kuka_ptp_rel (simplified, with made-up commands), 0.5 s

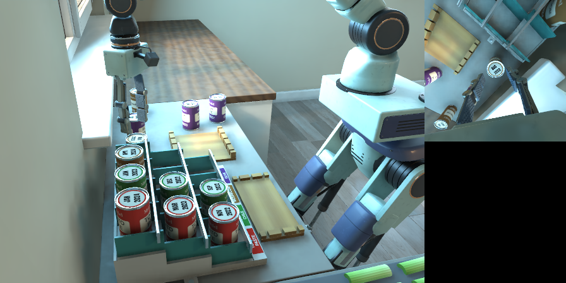R joints 7 47 5 72 -4 61 -146, 638 -43 916, 0 0 -100, 58 81 0, 60. Torso joints 341. Base. Camera 635 792 1299, -20 -85 -48, -97 23 0

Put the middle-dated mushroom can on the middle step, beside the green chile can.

PTP_REL {A1 -0.31, A2 1.28, A3 0.06, A4 0.62, A5 -0.21, A6 -1.91, A7 0.47}
GRIP(72.1)
